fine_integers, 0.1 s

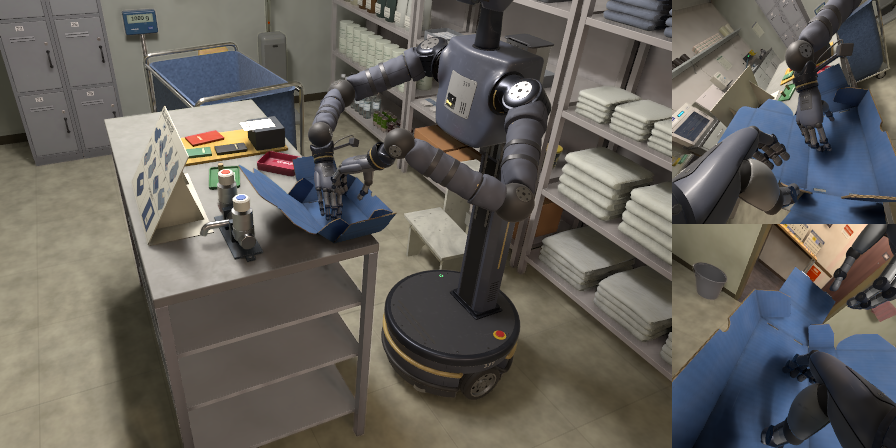R 537 5 866, 1 0 -100, 17 98 0, 82, tips 15 -1 125, 21 95 125, 3 96 124, -13 96 122, -28 96 106. L 551 156 1004, 9 -10 -99, -53 84 -13, 35, tips 15 -22 124, 21 -72 125, 4 -72 125, -13 -72 122, -27 -74 109. Base. Camera 1153 1306 1748, -36 -75 -55, -91 42 2
53723,536,86629,2747,31220,42,8178,1521,-97,12450,2070,9533,12530,306,9630,12426,-1254,9649,12168,-2772,9639,10643,55084,15580,100424,-8596,29533,-1853,3469,1540,-2234,12419,2067,-7205,12522,400,-7202,12528,-1250,-7212,12190,-2723,-7443,10881,0,0,0

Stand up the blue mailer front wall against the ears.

53587,251,85565,2724,31314,-10,8185,1467,-62,12461,2095,9484,12592,366,9637,12497,-1250,9610,12164,-2786,9715,10639,55952,15638,99319,-6263,29951,-1997,3568,1549,-2156,12429,2063,-7242,12526,403,-7230,12536,-1253,-7205,12194,-2723,-7448,10879,0,1,1
